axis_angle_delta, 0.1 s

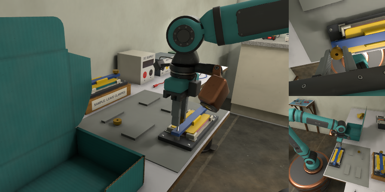R 414 -32 879, 0 0 -100, -36 -93 0, 26. Camera 386 539 1160, 20 -91 -36, -97 -23 3

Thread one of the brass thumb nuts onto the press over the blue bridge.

position: 0.1 -0.1 -0.2; rotation: -0.97 -0.13 -0.20 0.2; gripper: 1.5
